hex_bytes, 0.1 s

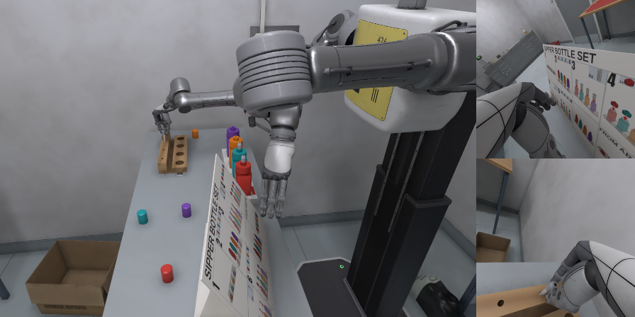R -328 591 1231, 0 100 0, -85 0 52, 3, tips 16 35 134, 17 63 136, 7 47 77, -11 44 68. L 85 488 627, 0 100 0, 20 0 98, 104, tips 9 10 133, 25 -112 135, 6 -113 135, -11 -113 131. Base. Camera 696, 0 51 86, 100 -1 0

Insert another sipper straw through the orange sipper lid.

800800800800800800FFF8008008008008008008018017EA800800800800800800800800800000800800800800800800800800800800800800800800800
